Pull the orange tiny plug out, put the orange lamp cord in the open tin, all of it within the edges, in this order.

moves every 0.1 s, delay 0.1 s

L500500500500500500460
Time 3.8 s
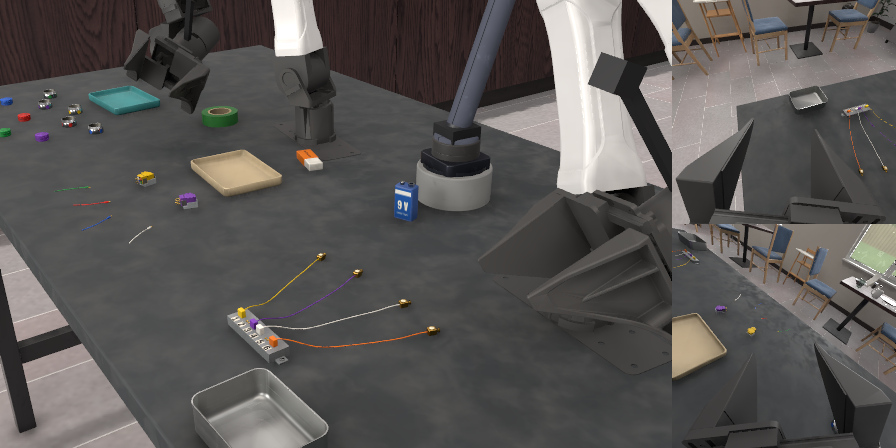C526 R428575530461533414417446517075 L530564360418548468479526594075

L497502503497504498460
L493504507491509495460
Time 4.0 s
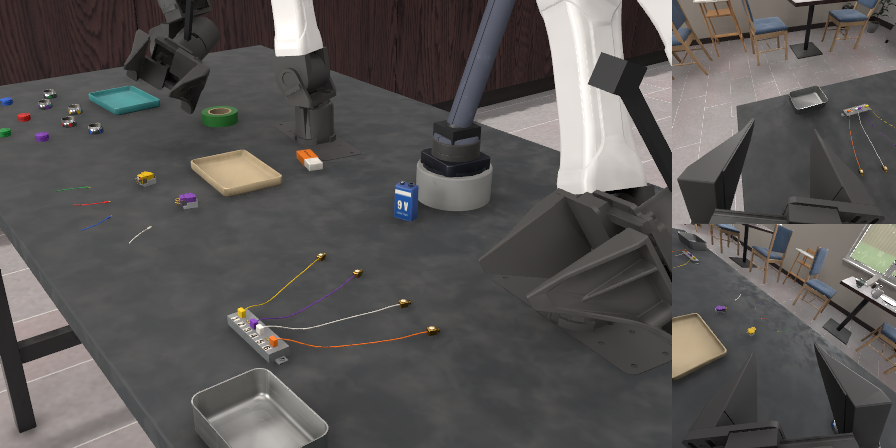C526 R428575530461533414417446517075 L530564360418549469480527594052

L487507514485516490469
L482509520479522487500
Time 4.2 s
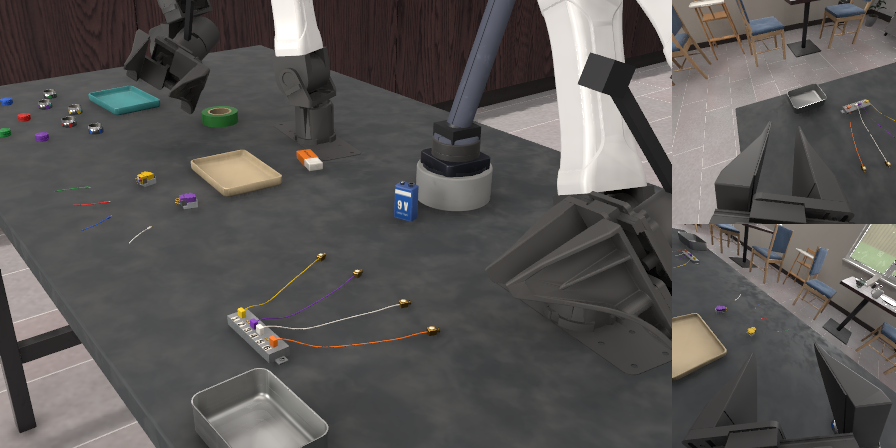C526 R428575530461533414417446517075 L528565362418550471489535593021

L479511524475527484500
L478512525473529483500
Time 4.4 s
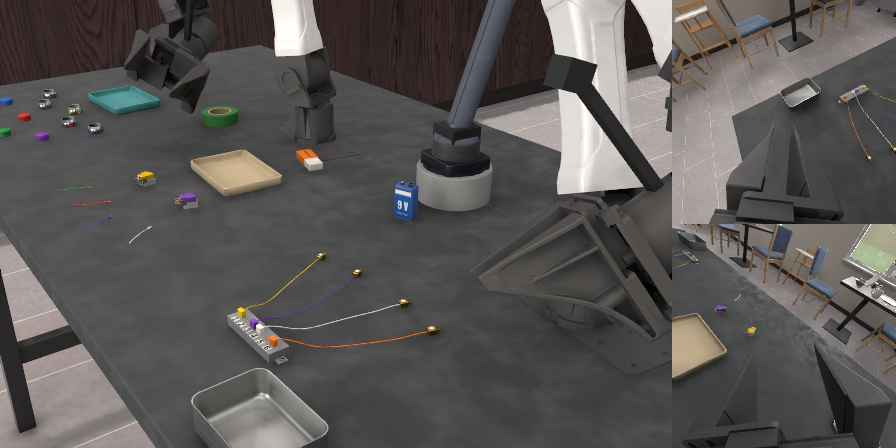C526 R428575530461533414417446517075 L525567366419553477506548588021

L478513525472529483500
L479514524472529483500
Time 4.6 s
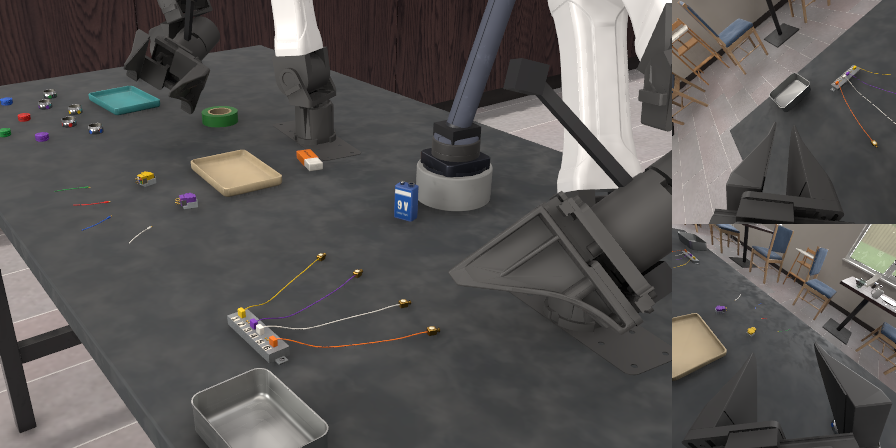C526 R428575530461533414417446517075 L521569371421558482526559577021

L479514523472530483500
L478514523472530482500
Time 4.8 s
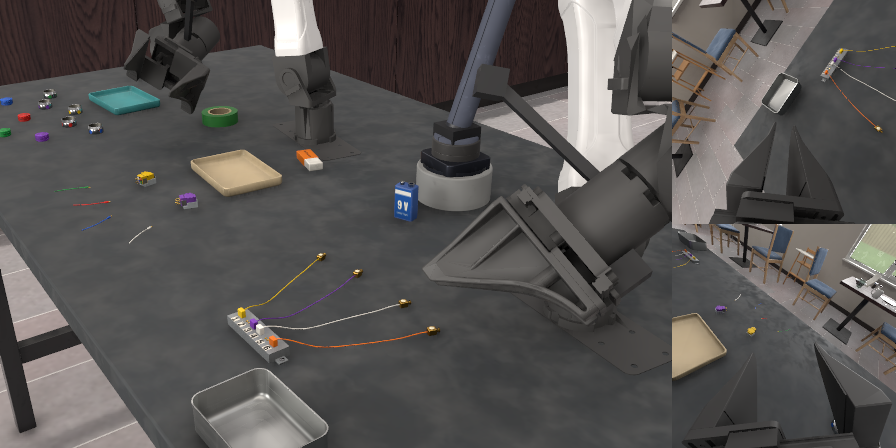C526 R428575530461533414417446517075 L517571375424563485544567560021

L478513523472529483500
L478511522472529483500
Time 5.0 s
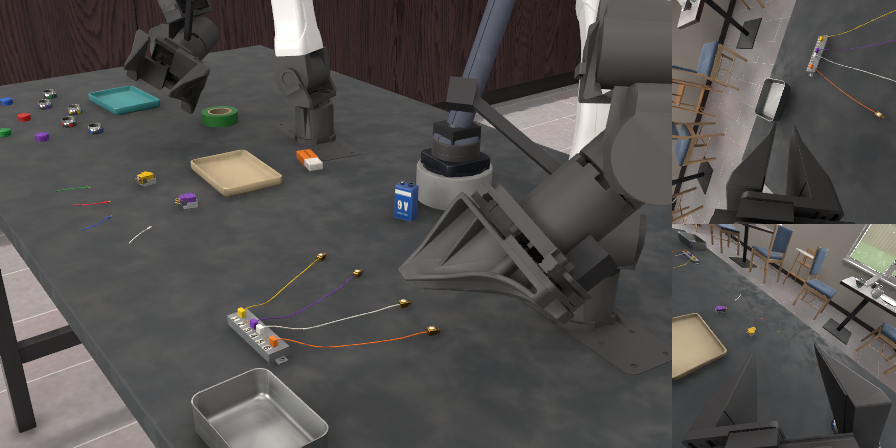C526 R428575530461533414417446517075 L513574379428569488560569540021

L478510521472529483500
L478509521472529483500
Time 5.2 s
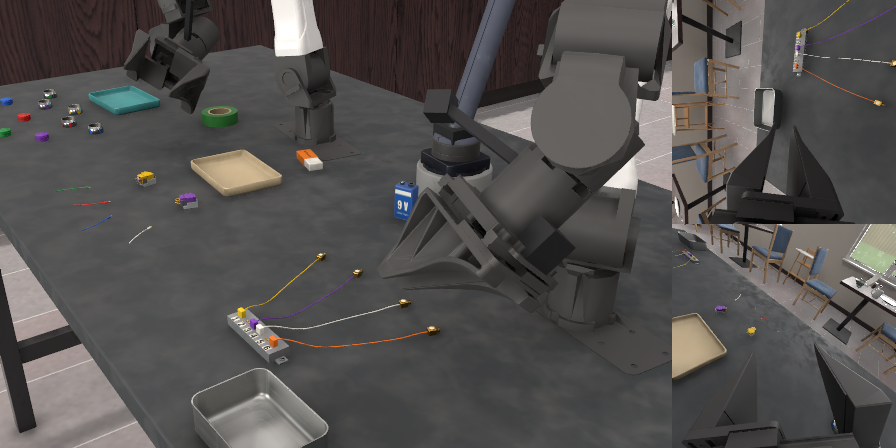C526 R428575530461533414417446517075 L509576383433574488572567518021

L479510522472530484500
L479511523472530484500
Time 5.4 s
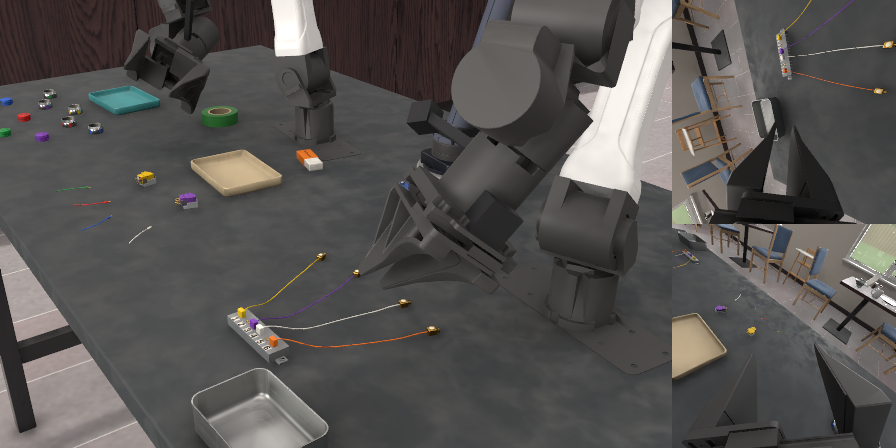C526 R428575530461533414417446517075 L505578386439578487579561494021

L479512523472530483500
L479511522472529483500
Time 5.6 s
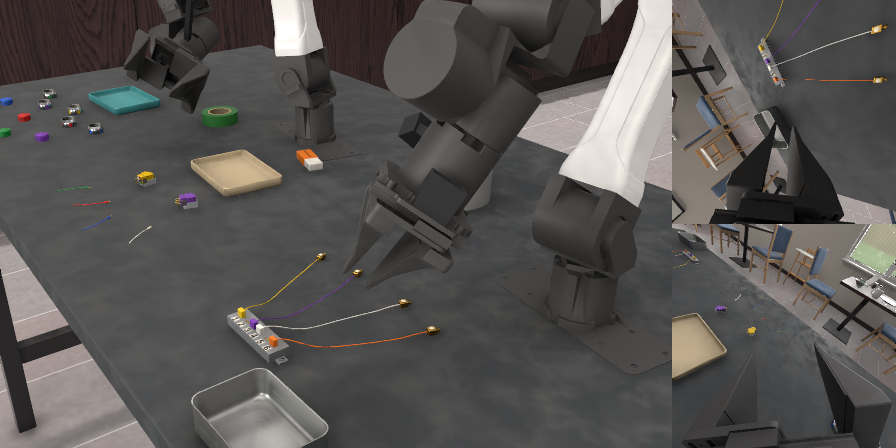C526 R428575530461533414417446517075 L501580391444582484582550471021

L479510520472529484500
L479510519473530484500
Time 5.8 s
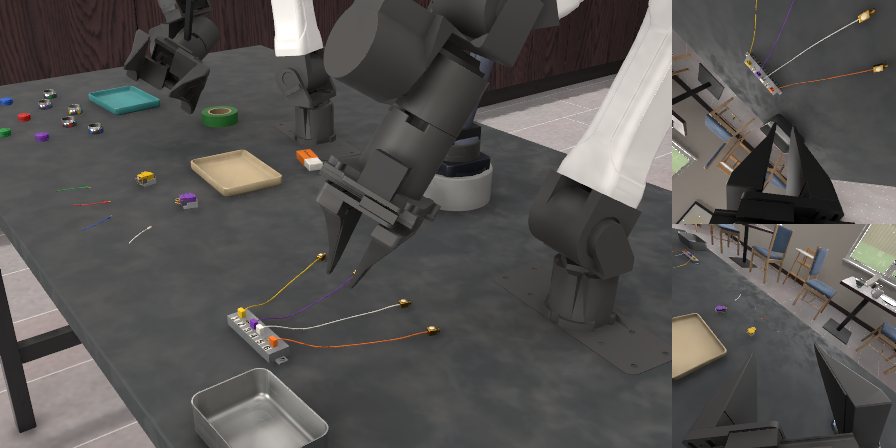C526 R428575530461533414417446517075 L498582394450584479579535450021

L479514515475527485500
L480519509479523488500
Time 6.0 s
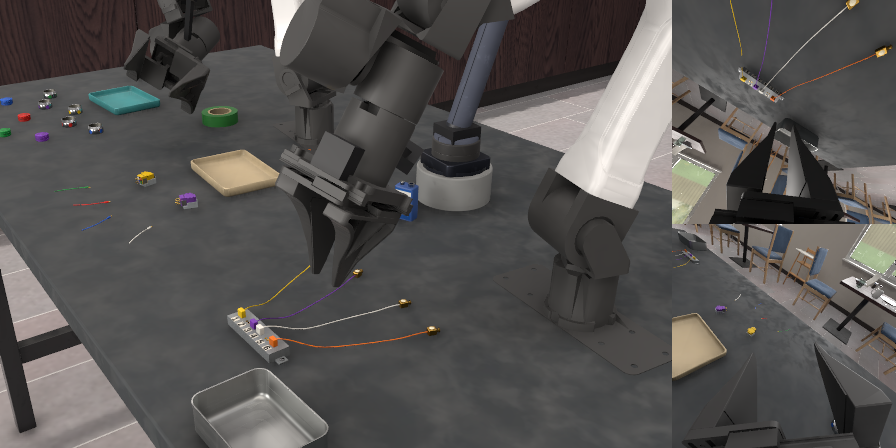C526 R428575530461533414417446517075 L494584397454585475572519433021

L482522502485517491500
L484521497490512494500
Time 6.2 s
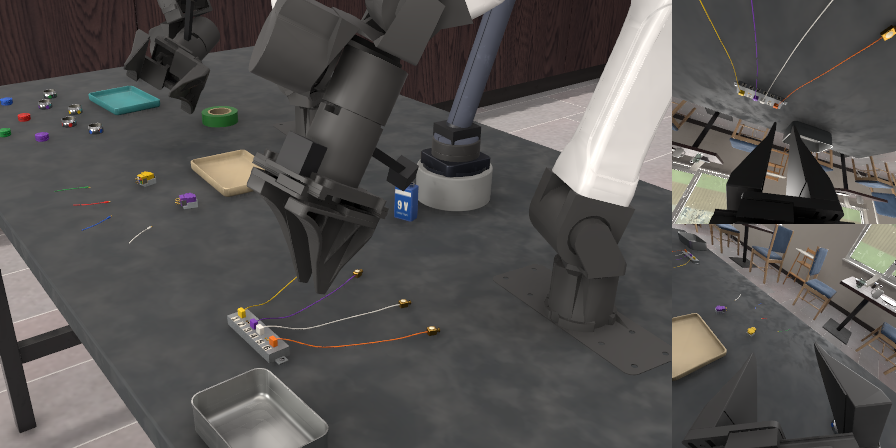C526 R428575530461533414417446517075 L492588398456585471565507424021

L487516495493508496500
L491510496
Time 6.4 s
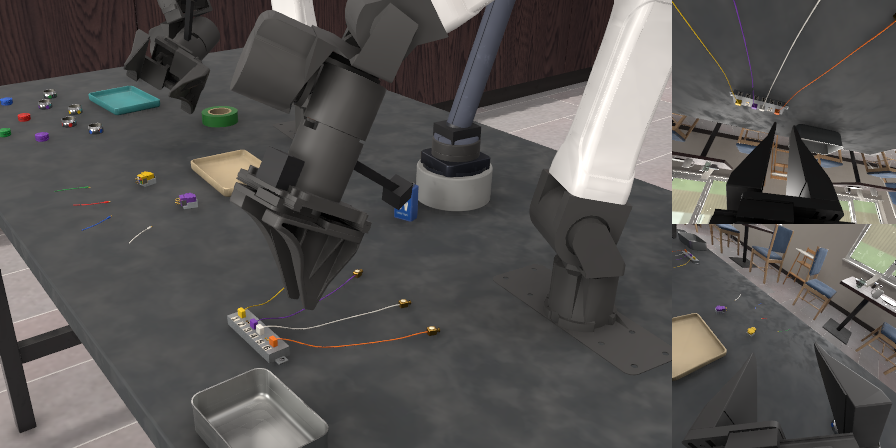C526 R428575530461533414417446517075 L489592397457585470561502421021

L495506498
hold
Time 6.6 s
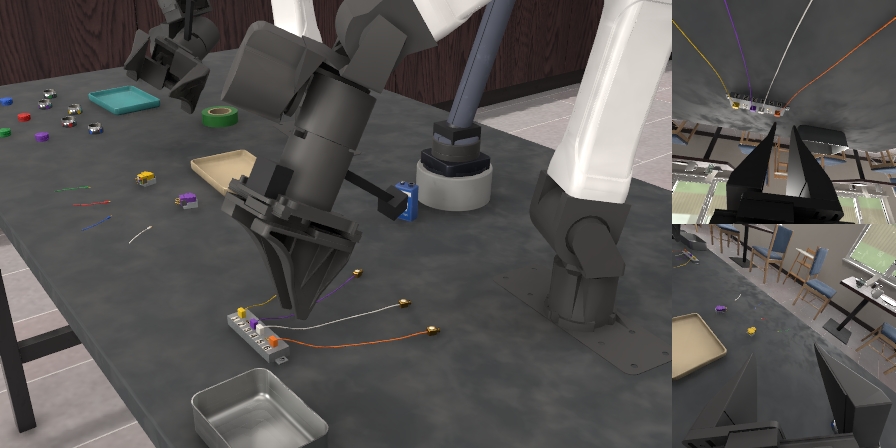C526 R428575530461533414417447517075 L488593396457585469560501420021

hold
hold
L495505501499502499500
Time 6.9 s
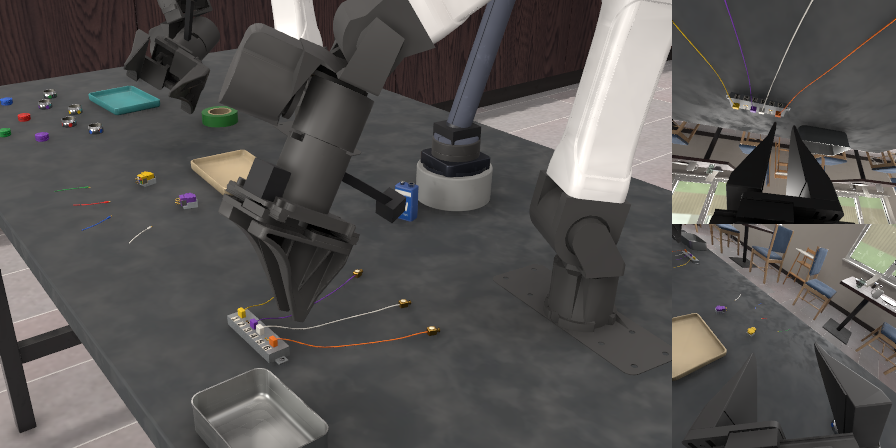C526 R428575530461533414417446517075 L488593396457585469560501420021

L491510501498504499500
L487513501498505499500
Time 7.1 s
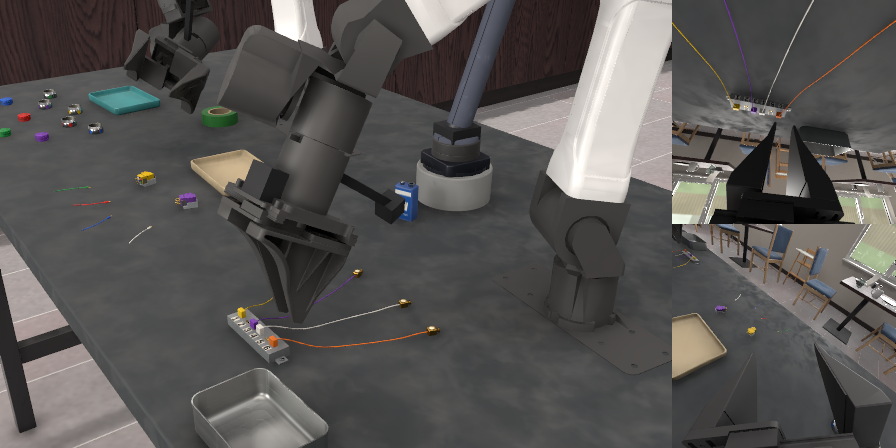C526 R428575530461533414417446517075 L487595397457585470558500419021

L486513500499504500500
L489512499
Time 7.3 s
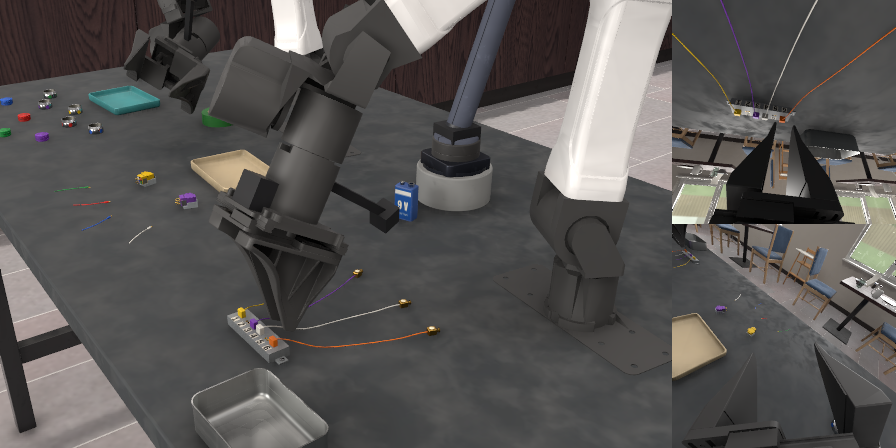C526 R428575530461533414417446517075 L485597397457585470556499417021

L493510499
L496507499
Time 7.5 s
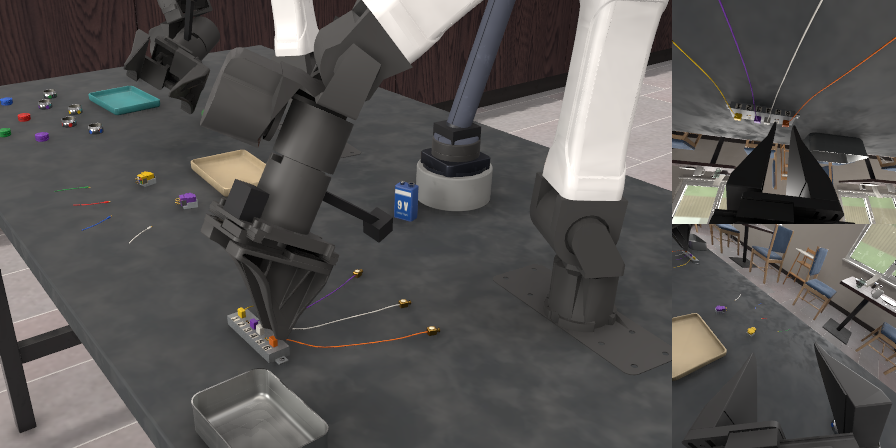C526 R428575530461533414417446517075 L483599396457585470556499417021

L498505499
hold
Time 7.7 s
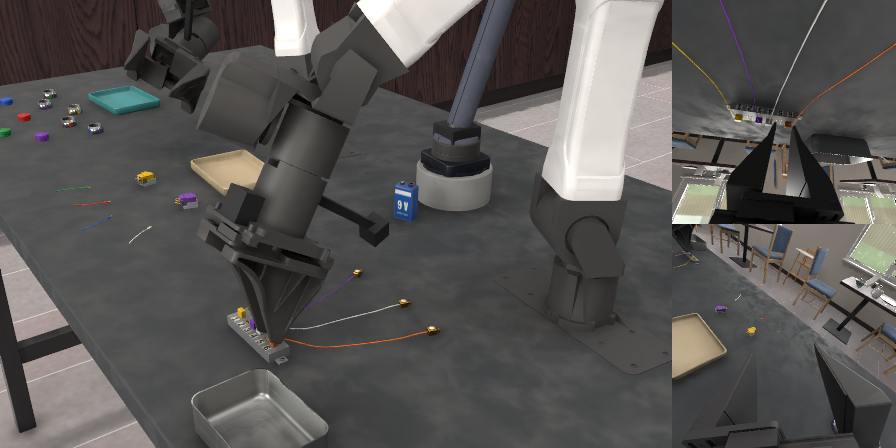C526 R428575530461533414417446517075 L483599396456585470555500417021

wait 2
L502503499
L503504497500501499480
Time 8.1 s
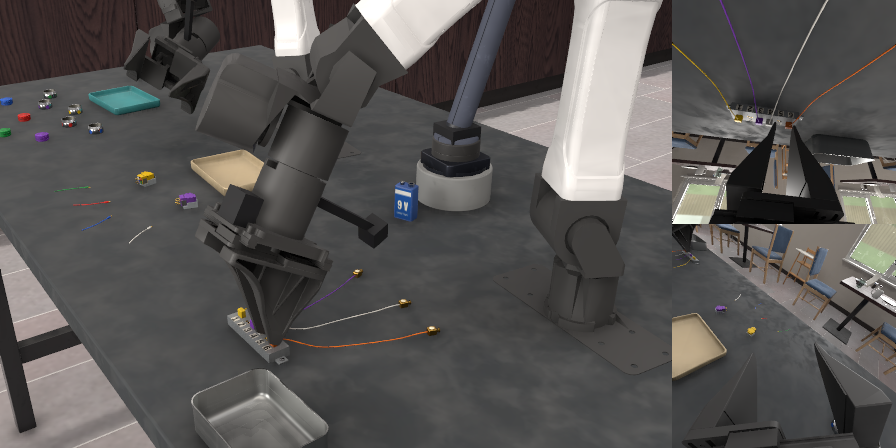C526 R428575530461533414417446517075 L483599396456585470555500417021

hold
hold
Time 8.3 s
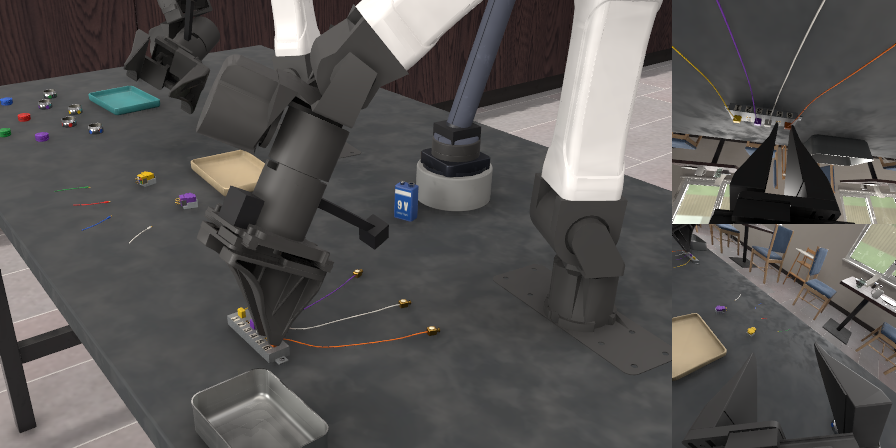C526 R428575530461533414417446517075 L483599395456585470555499417007

hold
L501502501
L501499501
L501495501
L501487501
